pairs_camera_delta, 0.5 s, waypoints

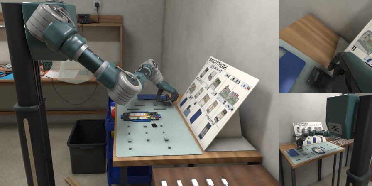R 144 51 1189, -2 92 38, 100 -1 8, 29, tips 16 17 107, 16 77 107, 6 44 74, -10 40 66, -22 39 60. Base. Camera 1306, 2 -94 -33

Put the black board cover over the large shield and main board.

position x=-1 y=+9 z=+3 rotation rx=+0.5 ry=-0.5 rz=+0.0 grip=-1 thumb thumb_x=+0 thumb_y=+1 thumb_z=+0 index index_x=+0 index_y=-1 index_z=+0 middle middle_x=+0 middle_y=+0 middle_z=+1 ring ring_x=+0 ring_y=-1 ring_z=+0 little little_x=+0 little_y=+0 little_z=+0 | base forward=+0 left=+0 turn_left=+0.0
